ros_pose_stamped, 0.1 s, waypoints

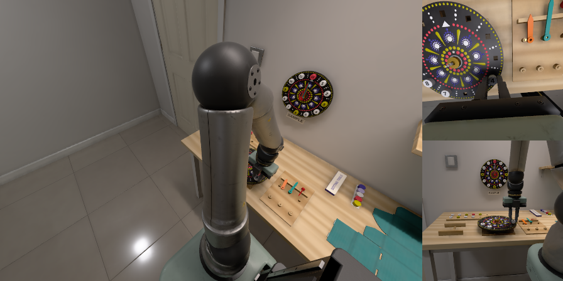R 132 -295 68, 0 0 -100, -100 0 0, 20. Base. Camera -7 97 672, 53 -46 -72, -66 -76 0
pose: {position: {x: 0.1320, y: -0.2952, z: 0.0676}, orientation: {x: -0.708, y: 0.706, z: 0.002, w: 0.001}}
gripper: {position: 0.0198}
base: {forward: 0.0000, left: 0.0000, turn_left: 0.000}

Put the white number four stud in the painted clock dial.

pose: {position: {x: 0.1320, y: -0.2952, z: 0.0595}, orientation: {x: -0.711, y: 0.703, z: -0.011, w: 0.006}}
gripper: {position: 0.0003}
base: {forward: 0.0004, left: 0.0000, turn_left: 0.000}
